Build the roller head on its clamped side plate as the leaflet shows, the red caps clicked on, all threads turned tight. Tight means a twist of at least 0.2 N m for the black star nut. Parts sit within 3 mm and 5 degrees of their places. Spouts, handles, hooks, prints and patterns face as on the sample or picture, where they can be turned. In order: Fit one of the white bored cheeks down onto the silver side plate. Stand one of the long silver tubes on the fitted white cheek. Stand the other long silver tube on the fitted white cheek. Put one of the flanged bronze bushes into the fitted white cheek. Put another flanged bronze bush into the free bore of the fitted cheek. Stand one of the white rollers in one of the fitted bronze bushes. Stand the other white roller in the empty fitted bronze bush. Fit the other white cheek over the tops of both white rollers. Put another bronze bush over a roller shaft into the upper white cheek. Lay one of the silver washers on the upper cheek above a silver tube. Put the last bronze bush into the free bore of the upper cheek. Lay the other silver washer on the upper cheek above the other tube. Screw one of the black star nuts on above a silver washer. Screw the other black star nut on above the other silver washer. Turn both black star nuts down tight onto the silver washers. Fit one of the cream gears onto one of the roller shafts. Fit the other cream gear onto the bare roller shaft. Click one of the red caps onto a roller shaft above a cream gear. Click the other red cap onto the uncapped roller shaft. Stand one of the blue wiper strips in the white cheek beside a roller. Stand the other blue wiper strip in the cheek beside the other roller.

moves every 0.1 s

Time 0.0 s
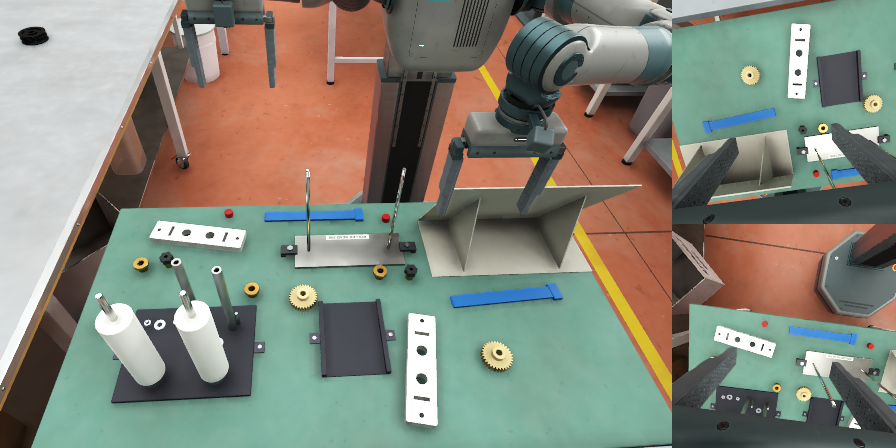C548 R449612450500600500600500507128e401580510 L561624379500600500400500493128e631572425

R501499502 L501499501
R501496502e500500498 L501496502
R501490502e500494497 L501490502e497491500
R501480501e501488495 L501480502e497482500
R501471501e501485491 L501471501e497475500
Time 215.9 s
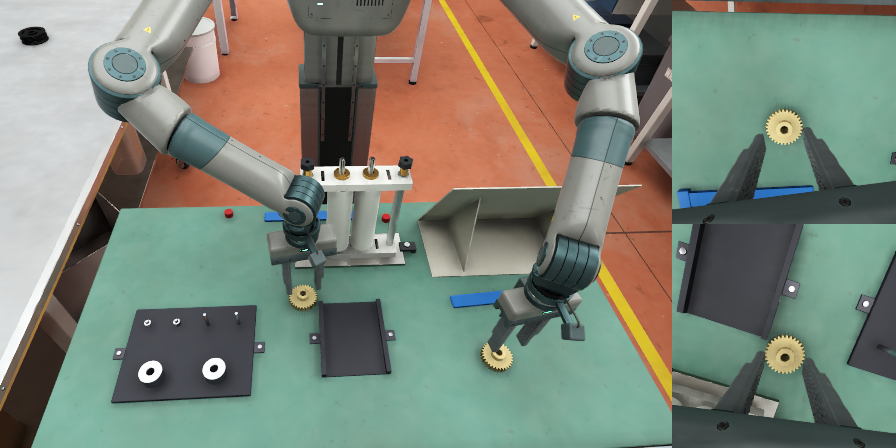C548 R485696385500600500403500475052e414589412 L587692352499600501403500475052e607581424

L499514501
hold
hold
hold
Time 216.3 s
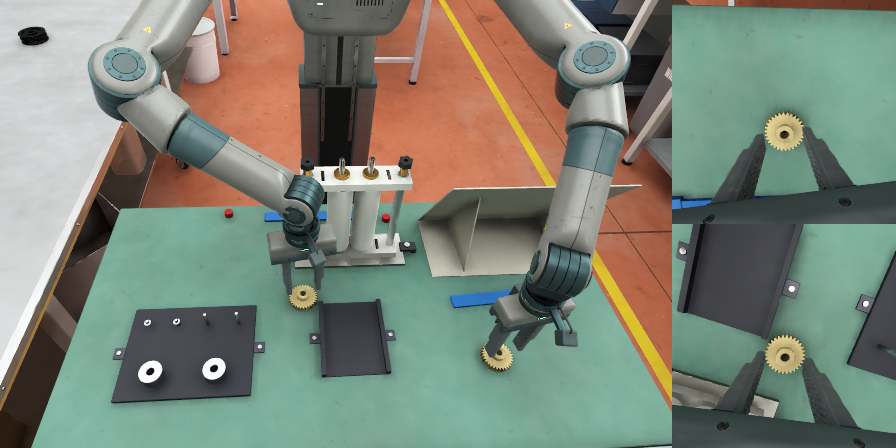C548 R485696385500600499403500475052e414589412 L587696352500600500403500475052e605584424

hold
hold
hold
R499499500 L499498502
hold
hold
L499498502
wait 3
L499503502
L499508502
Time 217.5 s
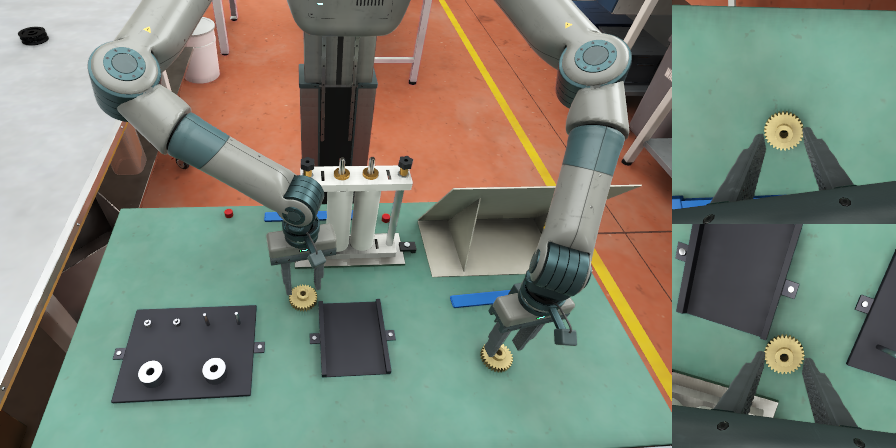C548 R484696385500600499403500475052e413589412 L587696352500600500403500475052e605584424

L499515503500499501500
L499518503
L499517502
L499513502500500500500
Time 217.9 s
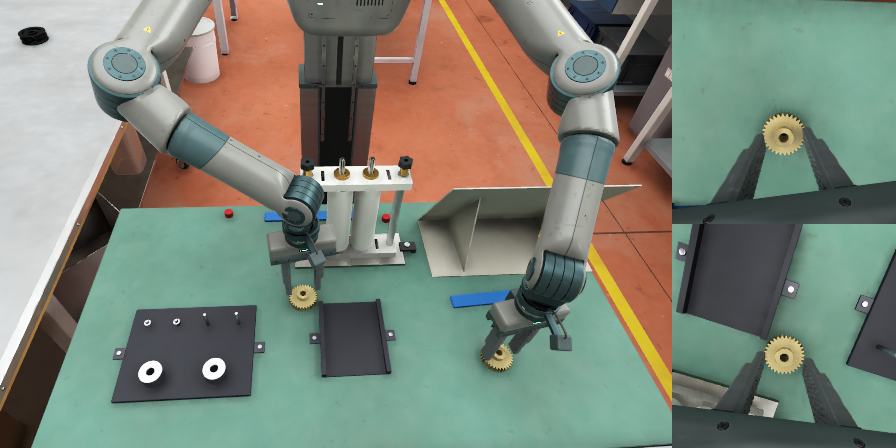C548 R484696385500600499403500475052e413589412 L587702353499600500403499474052e603588424

L500507501
hold
hold
hold
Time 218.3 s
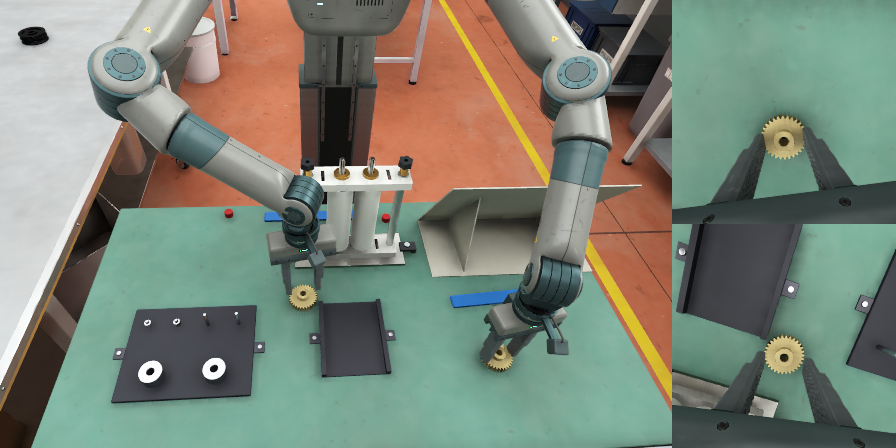C548 R484696385500600499403500475052e413589412 L587704353499600500403499475052e601591424

L499498502500500500460
L499498502500500500460
L499498502500500500466
hold
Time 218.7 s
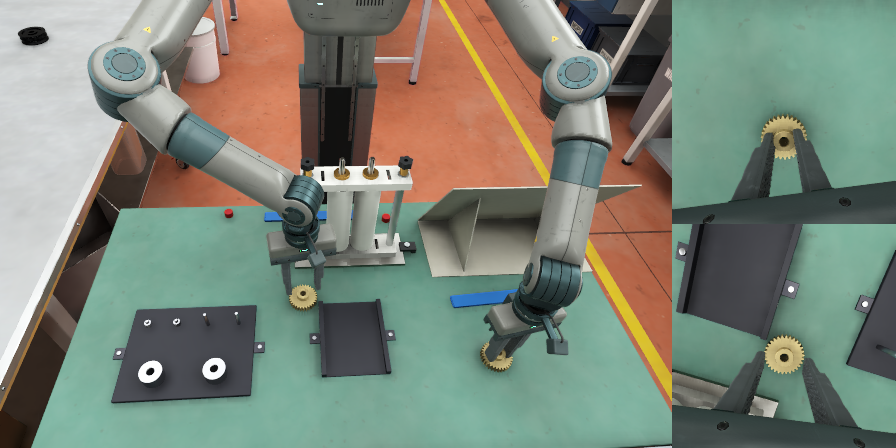C548 R484696385500600500403500475052e413589412 L587704353499600500403499475026e601591424

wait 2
L500493502
L500487502e500491497
L500475501
L499464502500499500500
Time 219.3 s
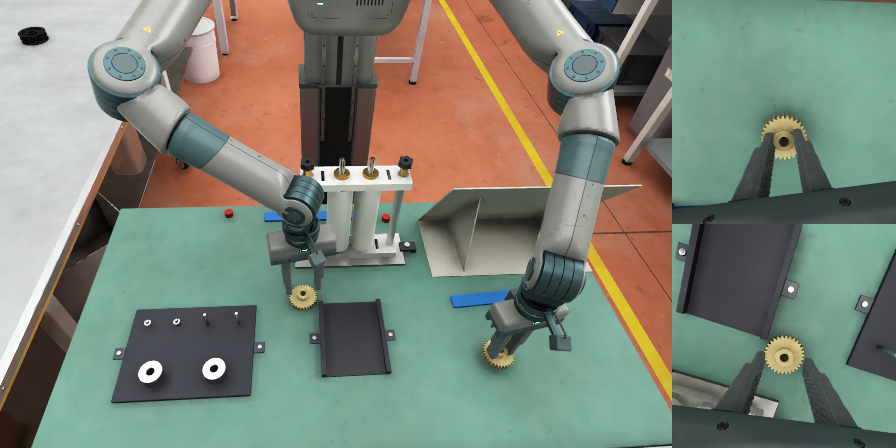C548 R484696385500600500403500475052e414589412 L587699353499600500403499475026e603587424

L498450504500498500500
L495441507500496500500
L489436512500494500500
L482436518501492500500
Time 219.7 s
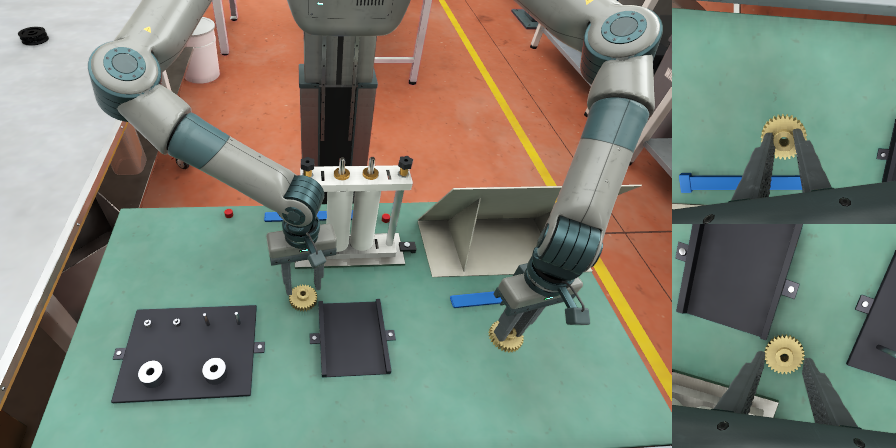C548 R485696385500600500403500475052e414589412 L585681355500600499405499470026e611572424

L473442526501489500500e516451505
Re501501500 L466448532501486500500e511454504
L461453536501485500500e507458504
L460455538501484500500e504460504
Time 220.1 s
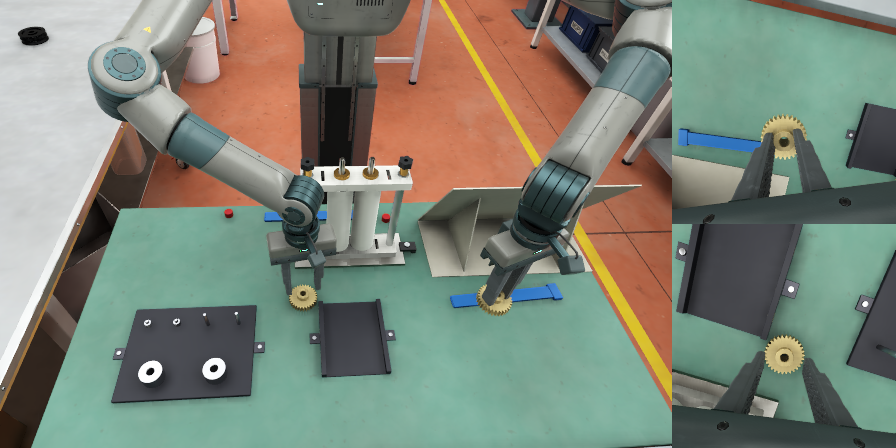C548 R484696385500600500403500475052e413589412 L575664365500600499410500456026e617556426

L458456538501484501500e501464503
L458457539501483501500e497464502
L457460540501483501500
L456462541501483500500
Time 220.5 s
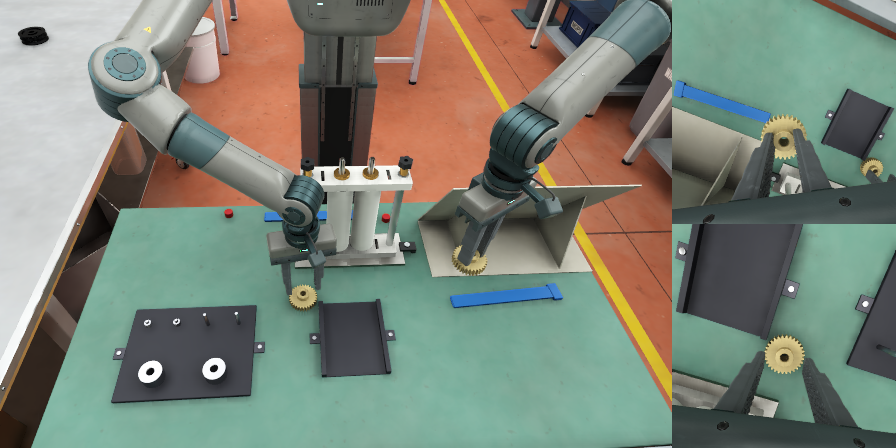C548 R485696385500600500403500475052e414589412 L562651377499600499420499440026e618543428

L455463541501482500500
L454463541501482500500
L454463542501482501500
L455464542501483501500e480468498
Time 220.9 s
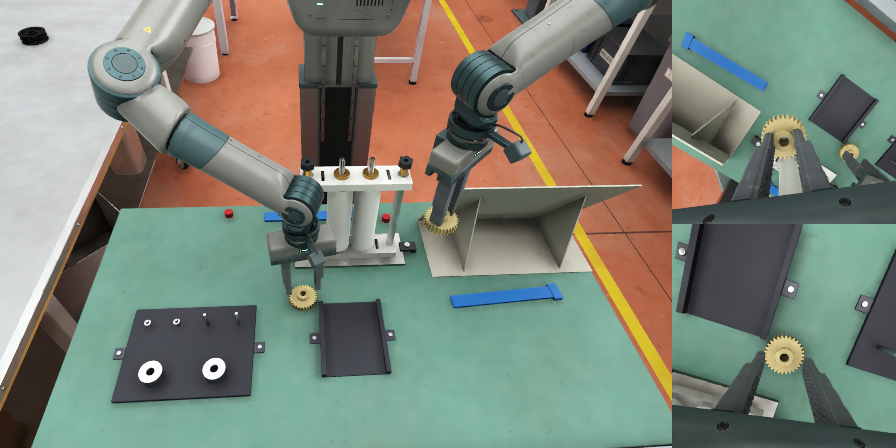C548 R484696385500600500403500475052e414589412 L547639391500600500434499425026e614532428

L456466544501483501500
L457469546501484500500
L461475547500485500500
L465481546500487500500
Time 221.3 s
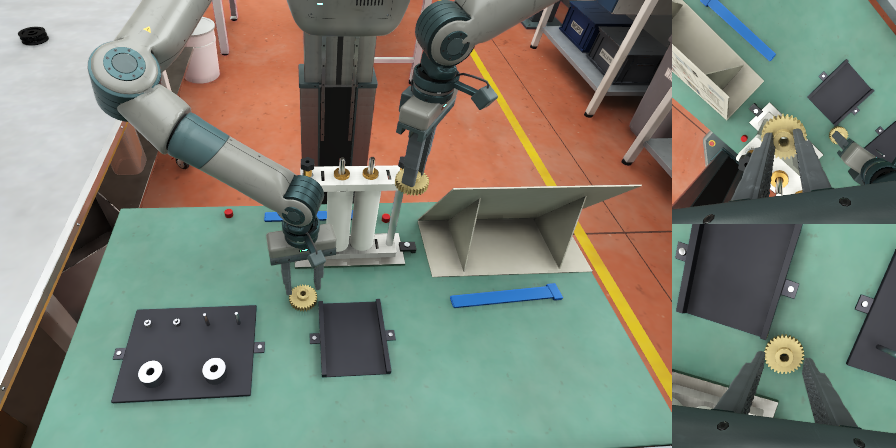C548 R484696385500600500403500475052e414589412 L534629406500600499448499414026e606521428

L472487541500490500500
L478491534501492501500e482489497
L485495525501495501500
L490497517501496501500
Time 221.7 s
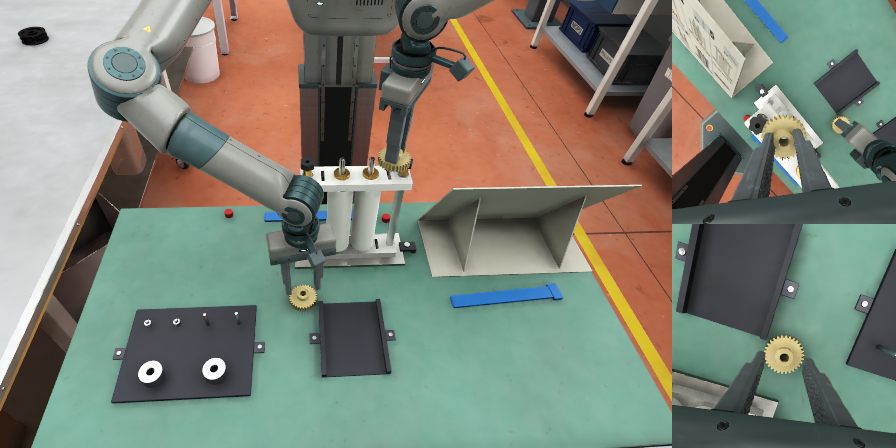C548 R484696385500600500403500475052e414589412 L528626416500600500456499410026e600516428

L495499510
L498499505
L500499502500500500500
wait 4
L500500501
hold
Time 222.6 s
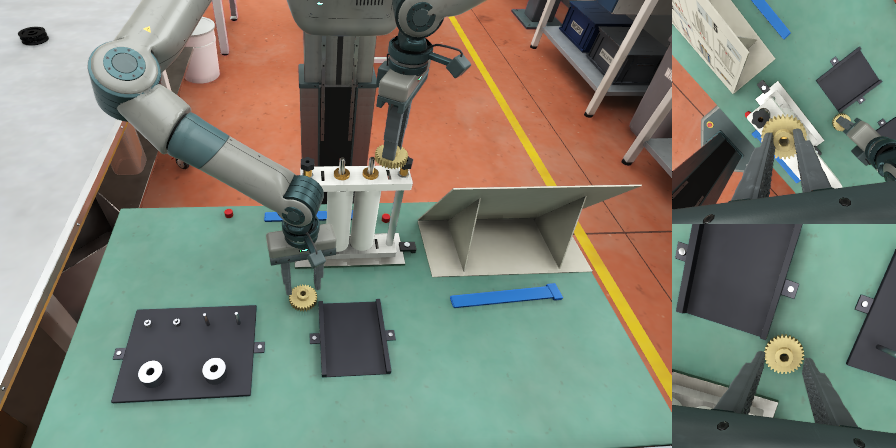C548 R484696385500600500403500475052e414589412 L527626418499600500457500410026e599515427

hold
L496500503500499500500
L491500505
L483501508500498499500
L477501510500497499500
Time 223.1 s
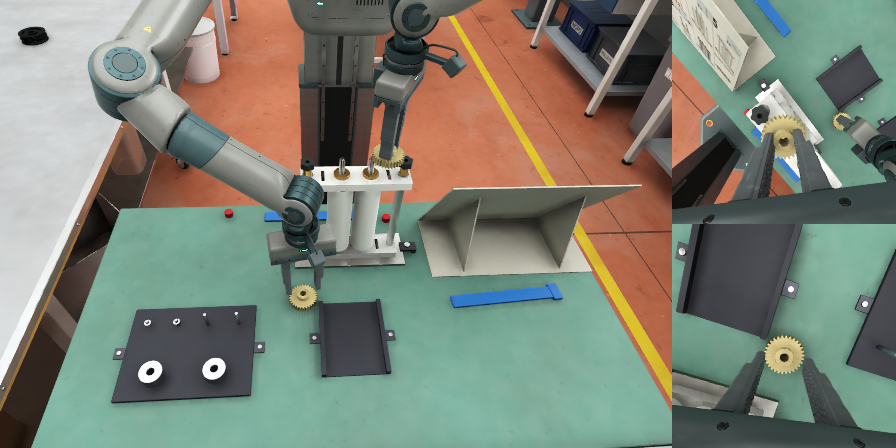C548 R484696385500600499403500475052e414589412 L524627419499600500458500409026e597515426

L478501510
L483501508500497500500
L491504505
L496508503
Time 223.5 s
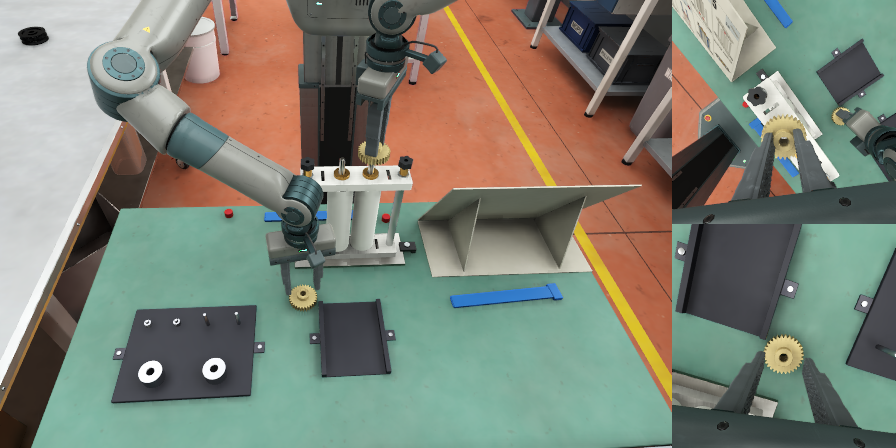C548 R484696385500600500403500475052e414589412 L518627422500600500461500408026e590515424

L500510502
L501511501e497507496
hold
L500503501
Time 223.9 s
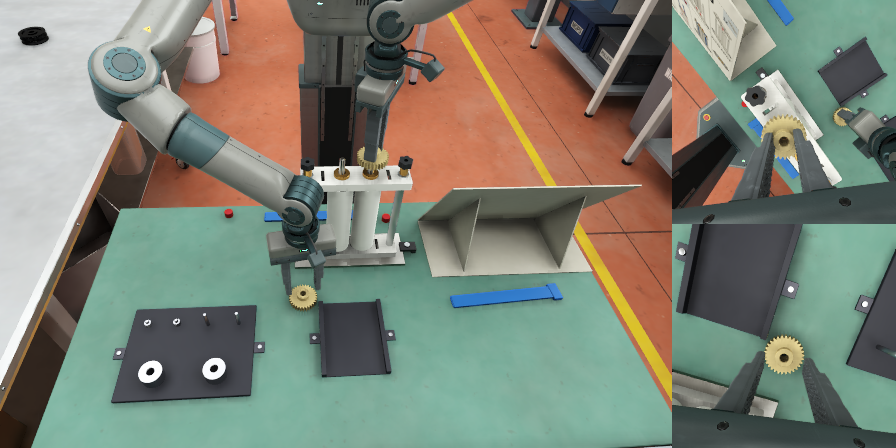C548 R484696384500600500403500475052e414589412 L518631422500600501462501408026e589517423

hold
hold
hold
R500503501 L500504502
R500507501 L500508502
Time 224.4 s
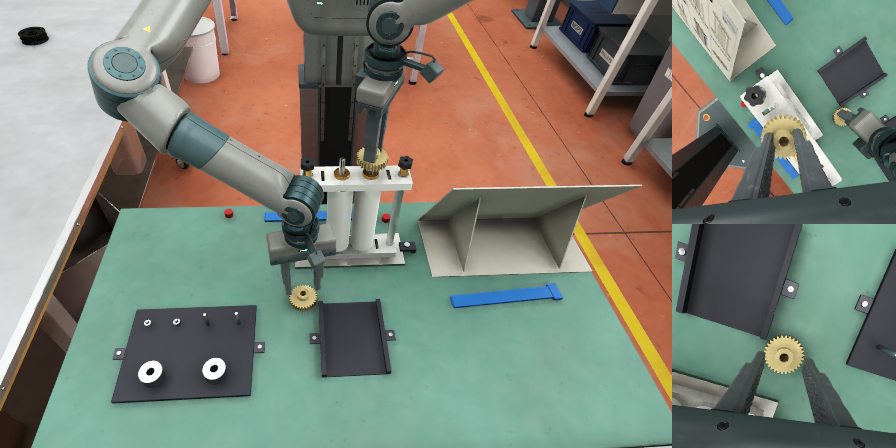C548 R484696385500600499403500475052e414589412 L518631422500600500462500408026e589517423

R500514501501500500500 L500514502
R501518501 L500517501
R501518501 L500517501
R501513501 L500513501
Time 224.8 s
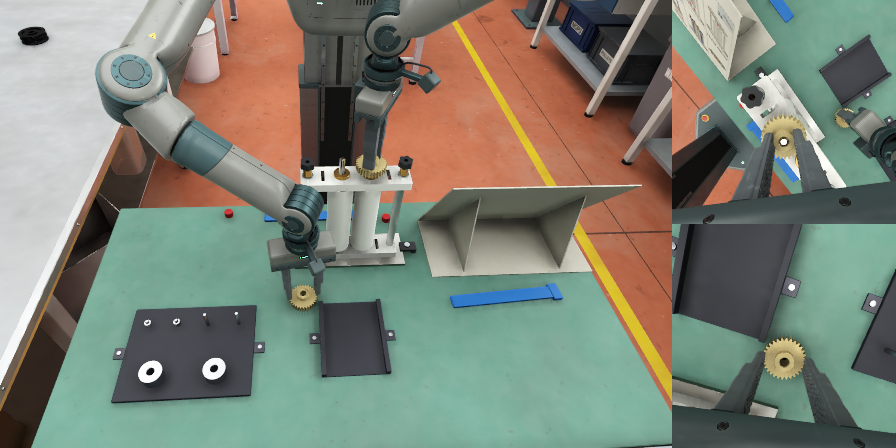C548 R484702385500600501403500475052e415593413 L518637422500600501462501408026e588521421

R500507501 L500507501
hold
hold
hold
